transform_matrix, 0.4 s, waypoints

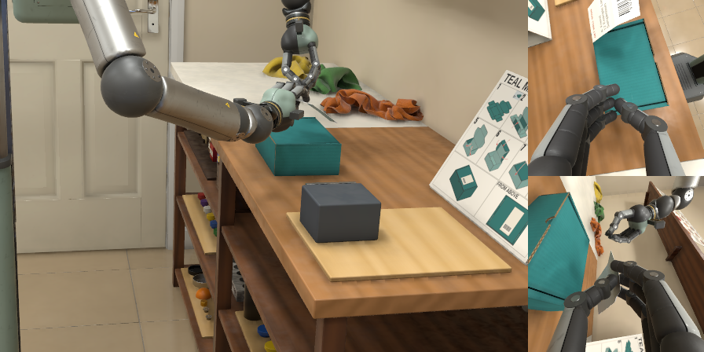R 551 -95 1051, 61 80 1, 0 -1 100, 0, tips 0 -6 144, 23 2 145, 0 9 146, -23 4 146. L 627 92 1045, -3 -53 -85, -93 31 -17, 0, tips 0 6 145, 23 -4 146, 0 -8 147, -23 -4 146. Base. Camera -8 -1859 1489, 26 91 -32, 97 -25 5
right matrix: -0.795 0.000 0.606 0.551 0.606 -0.008 0.795 -0.095 0.004 1.000 0.006 1.051; gripper: 0.000; thumb: 0.000 -0.006 0.144; index: 0.023 0.002 0.145; middle: 0.000 0.009 0.146; ring: -0.023 0.004 0.146
left matrix: -0.354 -0.935 -0.027 0.627 -0.787 0.314 -0.532 0.092 0.506 -0.167 -0.846 1.045; gripper: 0.000; thumb: 0.000 0.006 0.145; index: 0.023 -0.004 0.146; middle: 0.000 -0.008 0.147; ring: -0.023 -0.004 0.146
base: 0.000 0.000 0.000

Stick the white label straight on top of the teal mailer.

right matrix: -0.879 0.001 0.476 0.555 0.476 -0.003 0.879 -0.032 0.002 1.000 0.003 1.043; thumb: 0.000 -0.002 0.141; middle: 0.000 0.005 0.145; ring: -0.023 0.002 0.145
left matrix: -0.357 -0.934 -0.023 0.627 -0.783 0.313 -0.537 0.092 0.508 -0.174 -0.843 1.046; thumb: 0.000 0.003 0.144; index: 0.023 -0.005 0.146; middle: 0.000 -0.004 0.146
base: -0.001 0.000 -0.001
